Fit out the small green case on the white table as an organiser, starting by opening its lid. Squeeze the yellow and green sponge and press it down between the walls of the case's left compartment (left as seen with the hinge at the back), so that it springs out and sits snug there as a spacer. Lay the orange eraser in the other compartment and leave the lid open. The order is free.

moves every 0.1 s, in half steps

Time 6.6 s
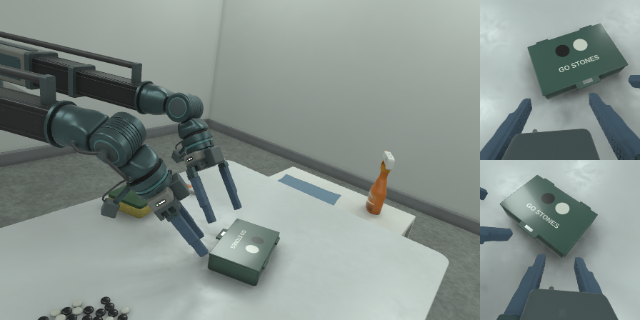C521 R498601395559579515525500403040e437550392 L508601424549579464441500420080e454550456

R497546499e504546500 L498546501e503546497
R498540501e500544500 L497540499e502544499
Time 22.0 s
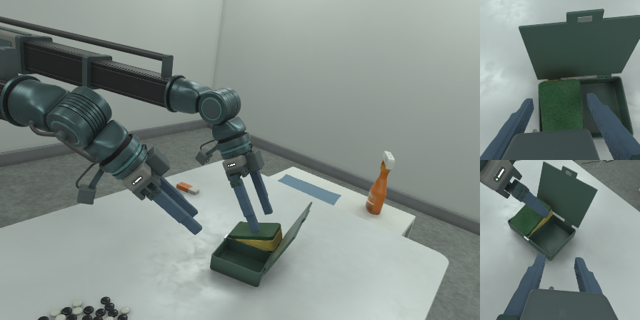C521 R495583388571568518525500403040e426540384 L528594413549585481463500407074e474540436

hold
L504504499503500507460
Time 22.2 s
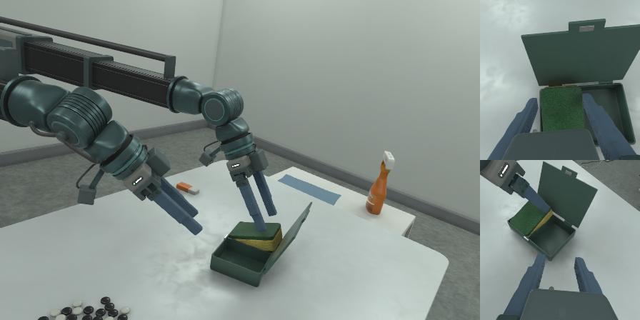C521 R495584388571569518525500403040e426540384 L530594412550585481464500407055e475540435

L505520496508500521473
L507522497509500524500
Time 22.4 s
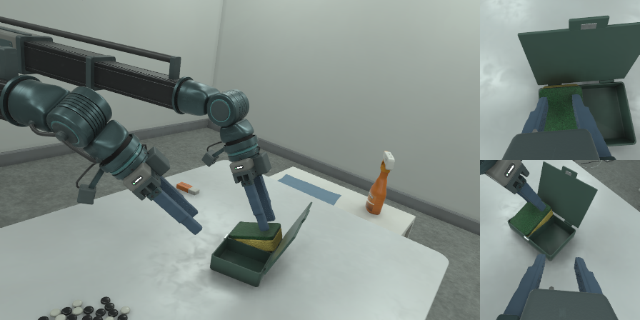C521 R495583388571569518525500403040e426540384 L530596412544588483463500407028e480540433

hold
hold
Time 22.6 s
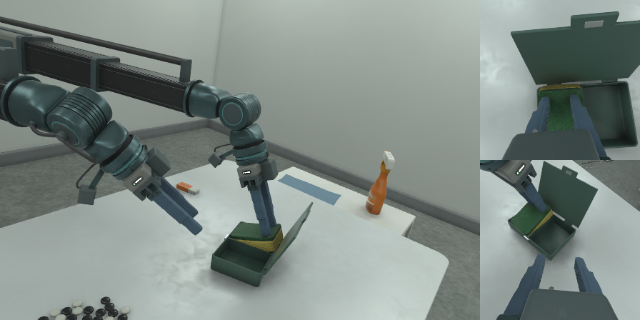C521 R495584388571569518525500403040e426540384 L531598412538591485463500407028e484540432

hold
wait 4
L498496501
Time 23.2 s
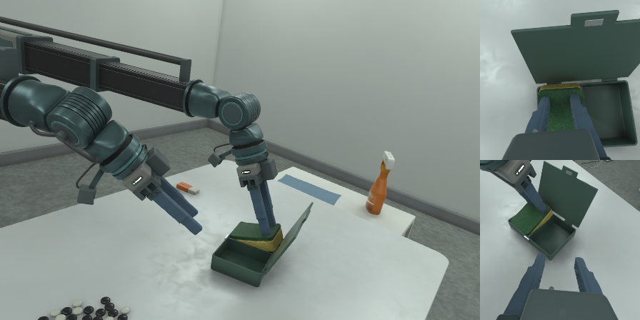C521 R495584388571569518525500403040e426540384 L531598412538591485463500407028e484540432

R498506501e501510497 L498506501e501510497
R498520501e501526497 L498522501e501526497
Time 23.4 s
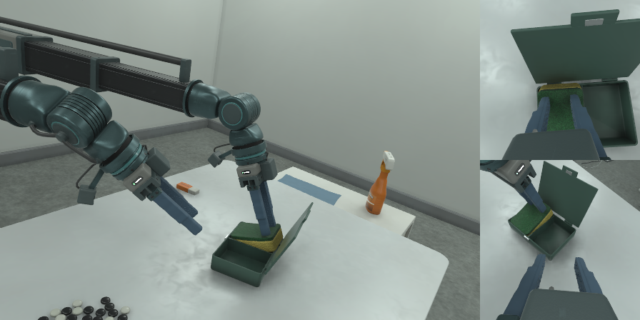C521 R495584388571569518525500403040e426541384 L531598412539591485463500407028e484541432

R498532501e501536497 L498532501e502536499
R499530498e501532497 L499530498e504532499
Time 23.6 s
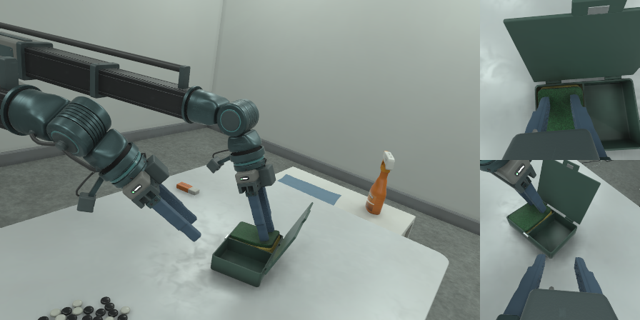C521 R495588388571568518525500403040e426545384 L531602412539591485463500407028e483545432

R500514500e501518497 L497516499e503518497
R498500501
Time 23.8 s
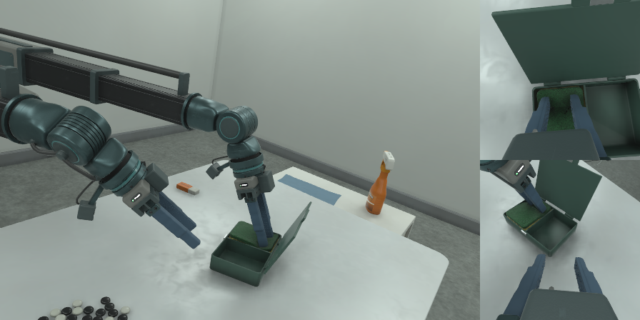C521 R495590388571568518525500403040e426547384 L531605412539591485463500407028e483547432

hold
L500498500
hold
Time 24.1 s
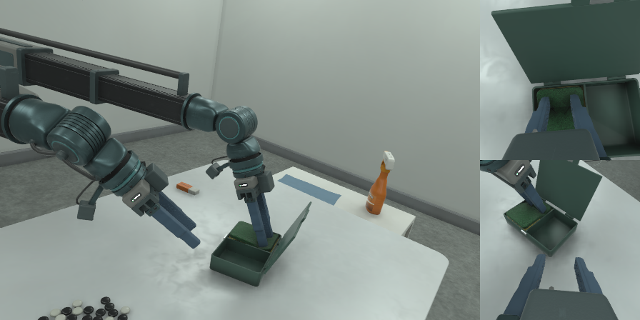C521 R495590388571568518525500403040e426547384 L531604412539591485463500407028e483547432

hold
R500490500e501494497 L498490501e504494499
R500476500e501478497 L498476501e504478499
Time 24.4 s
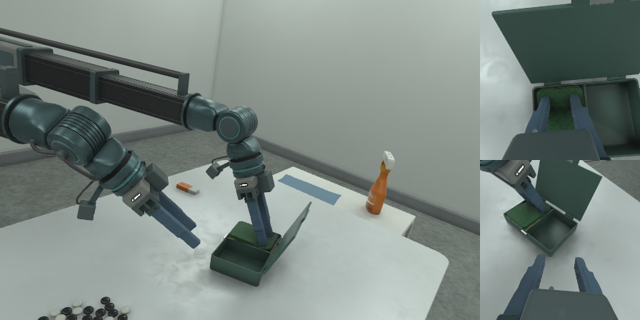C521 R495590388571568518525500403040e426547384 L531604412539591485463500407028e483547432

R498460501e499464498 L498460501e504464499
R496454501e499458498 L498454501e504458499
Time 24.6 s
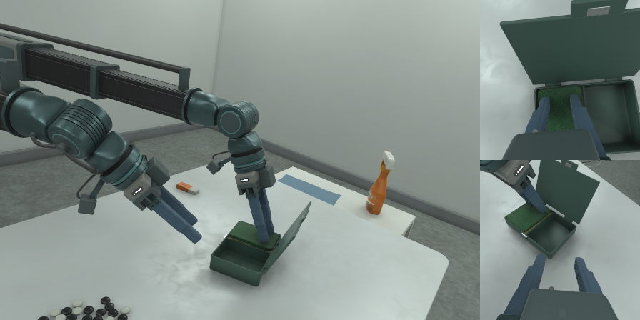C521 R495586388571568518525500403040e426543384 L531601412539591485463500407028e483543432

R496458501e499464498 L498460501e504464499
R497474499e501480497 L497476499e503480497
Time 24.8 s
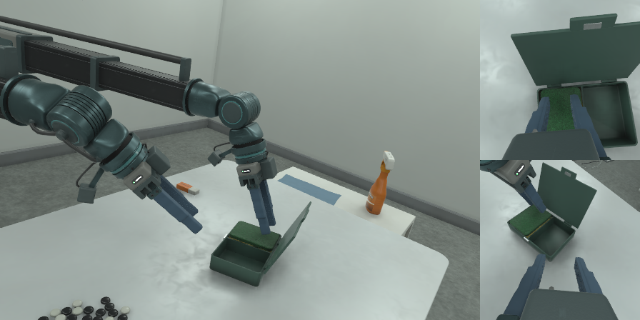C521 R495582388571568518525500403040e426539384 L531596412538591485463500407028e484539432

hold
hold
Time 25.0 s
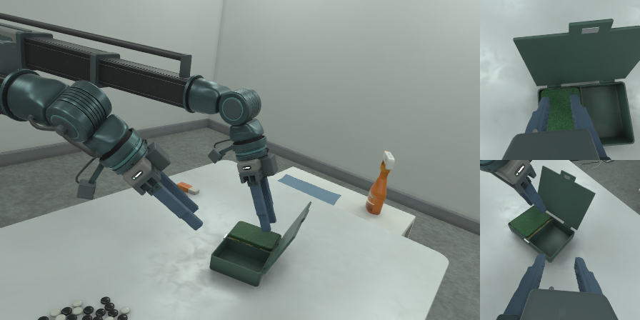C521 R495581388571568518525500403040e426538384 L531596412538591485463500407028e483538432

R498496501 L500496500
hold
L498494501500500500518
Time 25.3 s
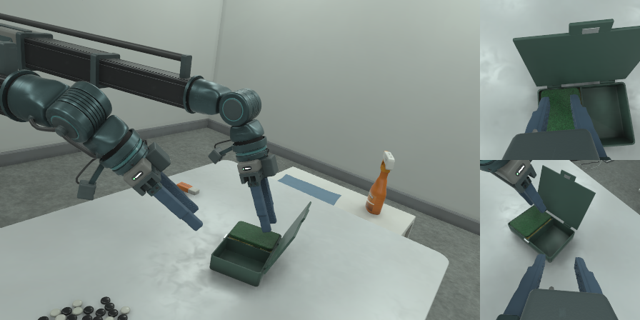C521 R495582388571568518525500403040e426538384 L531596412538591485463500407028e484538432

L483496517501502502500
L465500542502504506500
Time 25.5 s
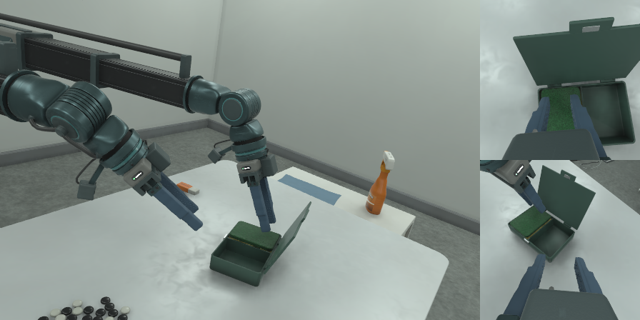C521 R495582388571568518525500403040e426538384 L530596413538591485463500407028e483538433

L446502566505504507500
L434502579505506509500
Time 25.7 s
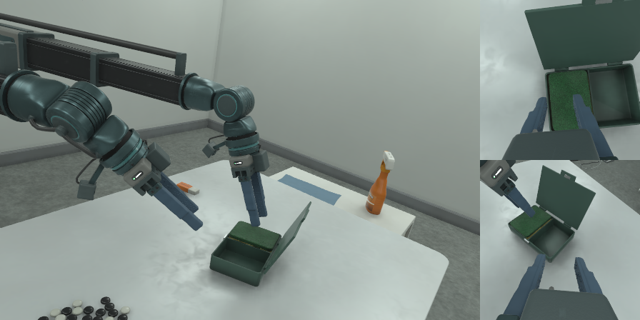C521 R495582388571568518525500403040e426538384 L524597420535593486461500408043e479538439

L428504586506506510500
L428504590506506510500
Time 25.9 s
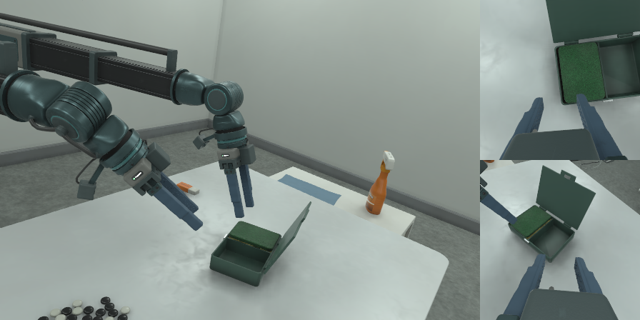C521 R495581388571568518525500403040e426538384 L517598429531594487459501409046e473538447

L427504588506506510500
L427504588504506511500
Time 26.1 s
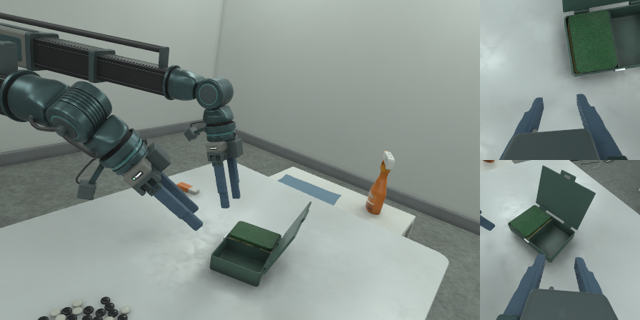C521 R495581388571568518525500403040e426538384 L509598439527595488457501410046e468538455

L429502588504506511500
L428502590506508510500
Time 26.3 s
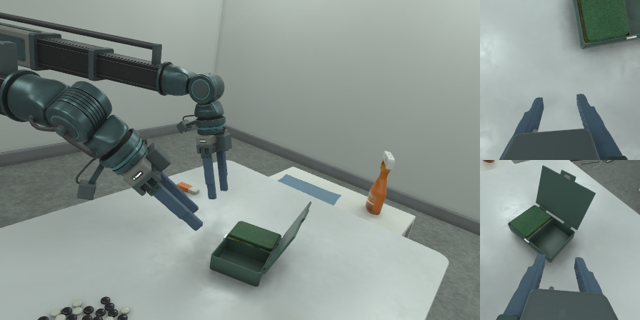C521 R495581388571568518525500403040e426538384 L501599449523597489455501411046e462538463

L427502588507508512500
L428502586505506513500
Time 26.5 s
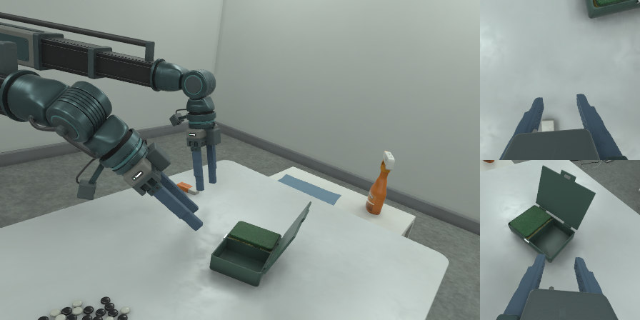C521 R495581388571568518525500403040e426538384 L493600459519598490452501412046e457538471

L439500575504504509500
L453498557505504507500
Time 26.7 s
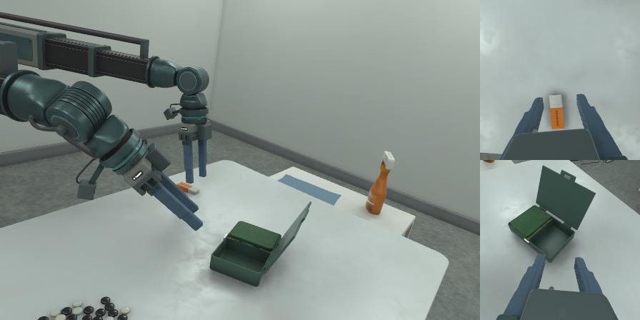C521 R495581388571568518525500403040e426538384 L487600467515598491451500413046e452538478

L472498532
hold
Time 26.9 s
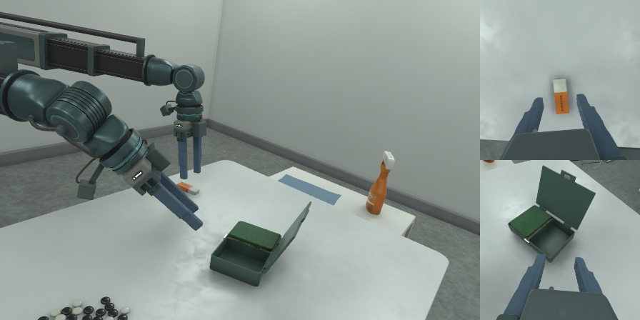C521 R495581388571568518525500403040e426538384 L483600471513599492450500414046e450538481

hold
hold
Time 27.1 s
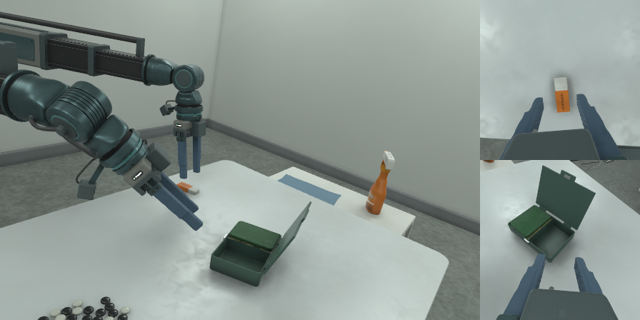C521 R495581388571568518525500403040e426538384 L483601471513599493450500414046e450538481

hold
hold
R498498501 L498498501
